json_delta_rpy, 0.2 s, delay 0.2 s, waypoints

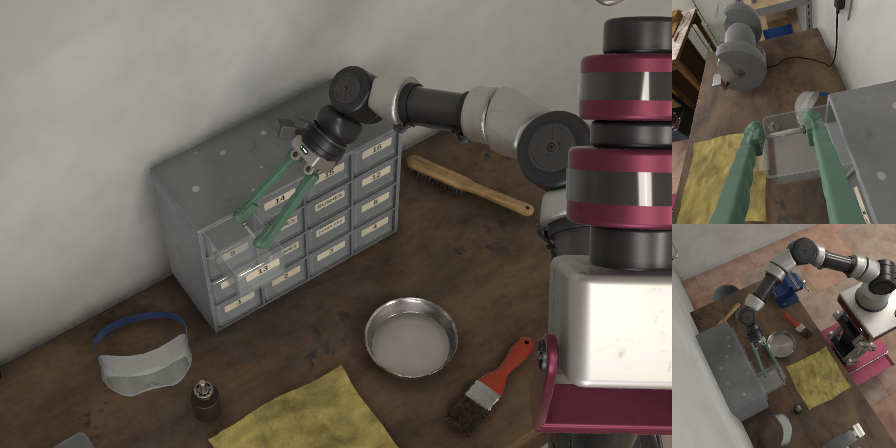R 670 114 339, -1 77 -64, 100 0 -1, 45. Camera -264 580 1702, 51 -33 -80, -56 -83 -1

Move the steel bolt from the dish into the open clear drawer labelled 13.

{"arm": {"position": {"x": 8.0, "y": 6.4, "z": -6.8}, "grip": 0.43}}
